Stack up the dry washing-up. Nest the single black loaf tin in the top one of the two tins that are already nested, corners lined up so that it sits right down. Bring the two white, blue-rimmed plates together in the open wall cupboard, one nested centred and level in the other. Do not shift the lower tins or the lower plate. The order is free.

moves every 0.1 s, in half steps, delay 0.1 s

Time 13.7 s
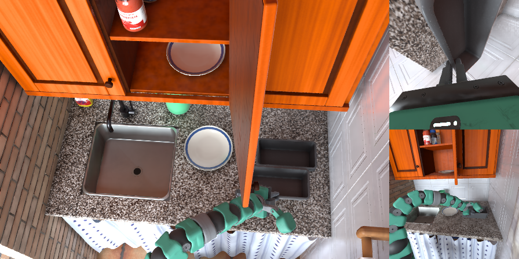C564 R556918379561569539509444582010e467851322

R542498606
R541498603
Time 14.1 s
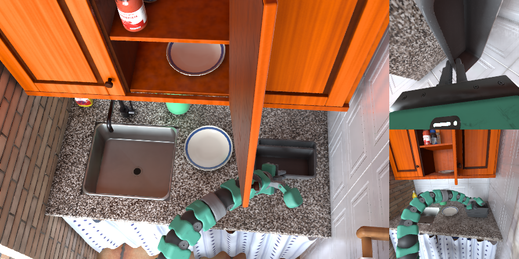C564 R565919402562568539510444583010e476859339

R528496572
R519496547
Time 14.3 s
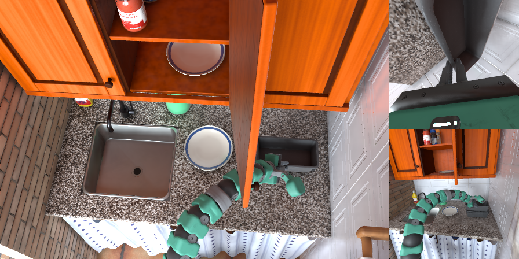C564 R568919411562568539510445583010e482864345

R509494523
hold
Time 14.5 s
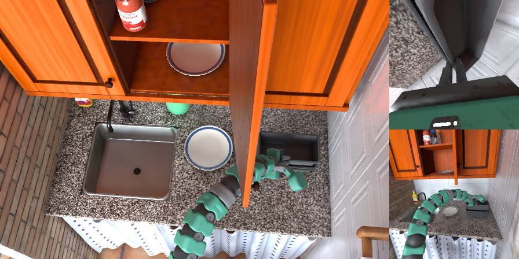C564 R570919415562568539509444582010e486867347

hold
hold
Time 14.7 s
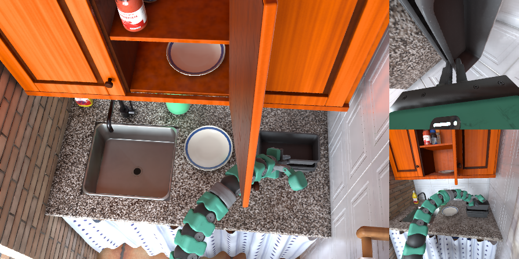C564 R570919415562568540509444582010e487867347

R503512502506500499500
R505530503506498499500
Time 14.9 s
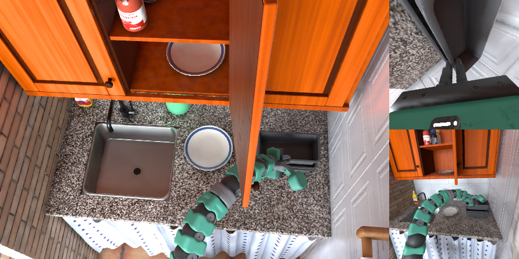C564 R570919415562568540509443582010e487867347

R503544499
R500546500502500501500
